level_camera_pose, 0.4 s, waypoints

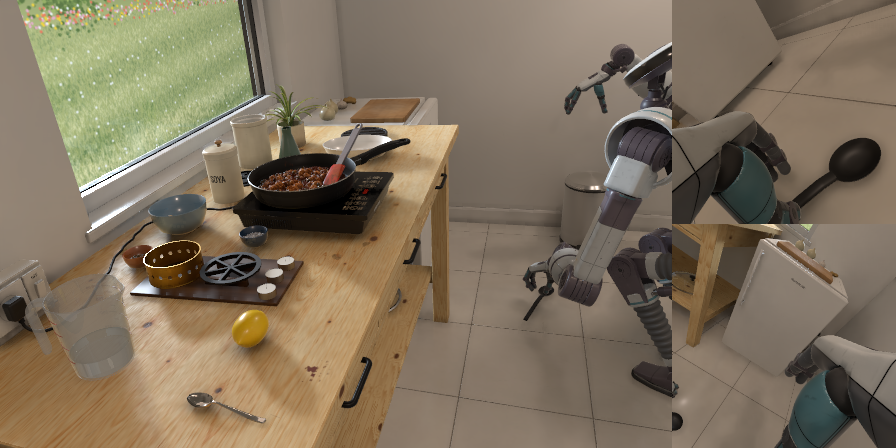R 1035 647 2295, 0 100 0, -94 0 33, 119, tips 21 -14 152, 30 130 154, 6 130 155. L 786 1366 2021, 1 100 0, 67 -1 -74, 38, tips 22 -29 153, 30 -87 155, 6 -87 154. Base. Camera 1461, -4 43 90, 100 10 0
R759662824500600500406500533119t500500500i500500500m500500500 L697842755501600500567499426038t500500500i500500500m500500500 B500500500

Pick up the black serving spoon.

L697858758499600500577500436037t500499500m501500500
